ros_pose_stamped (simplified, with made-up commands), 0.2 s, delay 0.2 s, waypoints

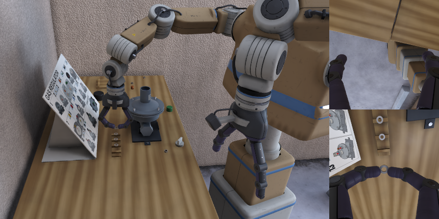R 508 -222 116, 1 0 -100, -92 40 -1, 10, tips 0 -13 130, 0 13 130. L 398 294 321, 0 0 -100, 0 -100 0, 126, tips 0 75 146, 0 -74 147. Base. Camera 744 649 714, -38 -78 -49, -91 41 5
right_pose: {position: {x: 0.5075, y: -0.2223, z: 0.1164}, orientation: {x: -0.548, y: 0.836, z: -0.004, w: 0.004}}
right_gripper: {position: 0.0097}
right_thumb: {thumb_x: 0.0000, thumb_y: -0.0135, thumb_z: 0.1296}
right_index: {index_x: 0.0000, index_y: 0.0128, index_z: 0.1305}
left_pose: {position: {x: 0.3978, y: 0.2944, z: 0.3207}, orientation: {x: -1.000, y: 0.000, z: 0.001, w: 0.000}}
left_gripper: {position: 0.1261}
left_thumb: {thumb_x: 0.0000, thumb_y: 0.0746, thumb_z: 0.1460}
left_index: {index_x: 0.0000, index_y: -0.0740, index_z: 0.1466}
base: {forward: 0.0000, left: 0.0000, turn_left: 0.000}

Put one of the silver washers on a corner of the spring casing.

right_pose: {position: {x: 0.4809, y: -0.2403, z: 0.1710}, orientation: {x: -0.552, y: 0.834, z: 0.002, w: 0.000}}
right_gripper: {position: 0.0000}
right_thumb: {thumb_x: 0.0000, thumb_y: -0.0089, thumb_z: 0.1271}
right_index: {index_x: 0.0000, index_y: 0.0058, index_z: 0.1271}
left_pose: {position: {x: 0.3978, y: 0.2945, z: 0.3207}, orientation: {x: -1.000, y: 0.000, z: 0.001, w: 0.000}}
base: {forward: -0.0001, left: 0.0003, turn_left: 0.001}
